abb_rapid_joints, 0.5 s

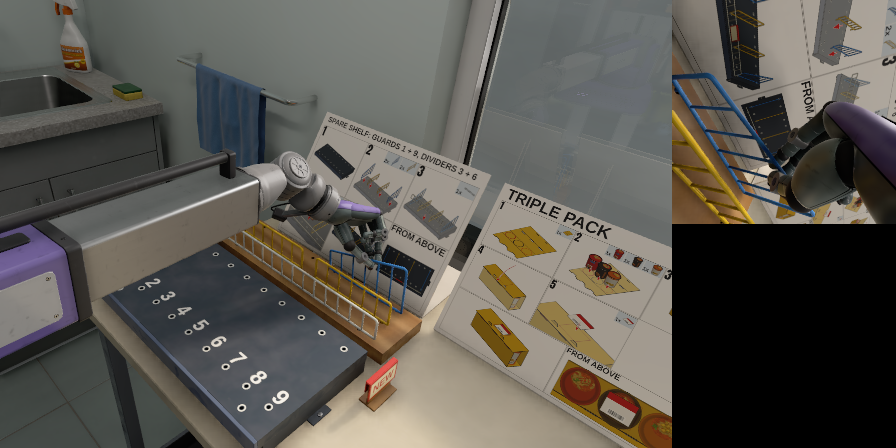R joints -19 87 247 -45 -55 9, 873 150 951, 15 -63 -77, 97 22 0, 0, tips 15 41 122, 23 55 121, 6 55 122, -8 30 73, -18 32 66. Torso joints 657. Base. Camera 376 -385 1474, 51 68 -53, 82 -56 8
MoveAbsJ [-19.1,86.7,247.4,-44.8,-54.5,8.5], vmax, fine, tool0;
g_MoveTo 0.0;
Set_thumb [15.5,41.1,121.8];
Set_index [23.4,54.8,120.9];
Set_middle [6.3,54.8,122.4];
Set_ring [-8.1,30.2,72.8];
Set_little [-17.8,31.7,65.8];
Set_torso [657.4];
Set_base [0.0,0.0,0.0];

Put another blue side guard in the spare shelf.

MoveAbsJ [-19.0,89.6,250.7,-43.0,-56.2,5.5], vmax, fine, tool0;
Set_thumb [15.3,43.8,120.4];
Set_middle [6.2,53.1,121.7];
Set_ring [-8.2,30.3,71.7];
Set_little [-17.1,31.8,66.2];
